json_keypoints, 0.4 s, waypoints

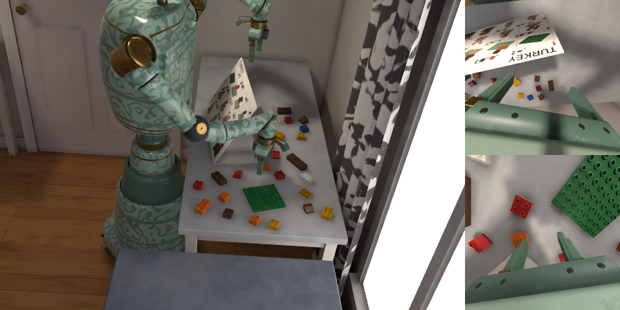R 475 -7 45, 1 0 -100, -7 -100 0, 58. L 299 399 310, -1 0 -100, 0 100 0, 110. Base. Camera 774 -1557 1265, -21 77 -60, 95 31 7
{"right": {"points": [474.1, -7.8, 165.2, 477.4, 31.6, 45.3, 472.3, -46.5, 45.1]}, "left": {"points": [299.2, 399.5, 430.1, 298.5, 464.1, 309.8, 298.5, 334.1, 310.3]}, "base": [0.0, 0.0, 0.000]}

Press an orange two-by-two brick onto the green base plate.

{"right": {"points": [473.1, -3.3, 163.1, 476.8, 36.4, 43.4, 471.2, -41.6, 42.9]}, "left": {"points": [298.1, 398.9, 430.4, 298.1, 463.9, 310.4, 298.1, 333.9, 310.5]}, "base": [0.3, -0.1, 0.000]}
